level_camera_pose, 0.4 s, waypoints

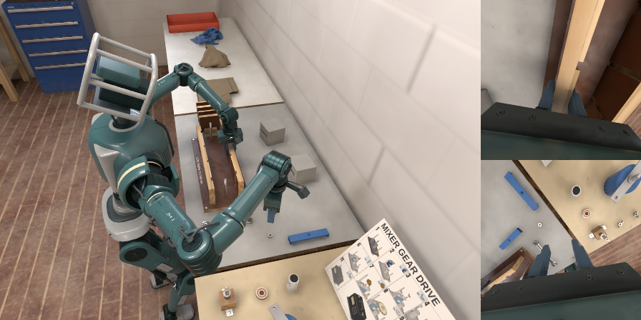R 104 772 597, 1 100 0, -20 0 -98, 42. L -40 958 1098, 0 100 2, -98 1 -22, 24. Base. Camera 1065, 0 68 74, 100 -1 0
R526693399501600500480500402042 L490740524500600502402501478024 B500500500

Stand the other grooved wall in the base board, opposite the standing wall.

L490741524500600502402501478000
